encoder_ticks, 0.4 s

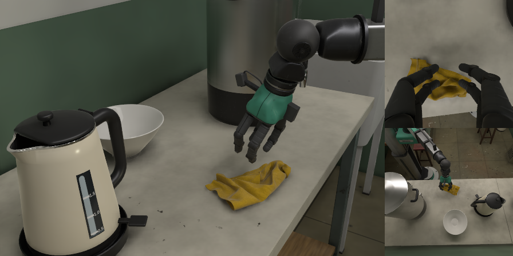R joints 57 109 109 -12 -76 131, 425 -660 65, -4 -32 -95, -99 11 0, 38, tips 18 -27 147, 18 27 147, -18 28 147, -18 -27 147. Torso joints 768. Camera 1111 -345 479, -74 -51 -44, -55 83 -3
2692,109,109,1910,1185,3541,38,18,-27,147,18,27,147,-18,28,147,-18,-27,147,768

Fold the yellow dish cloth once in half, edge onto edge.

2695,94,94,1964,1280,3286,14,18,-13,144,18,10,142,-18,10,142,-18,-9,143,768
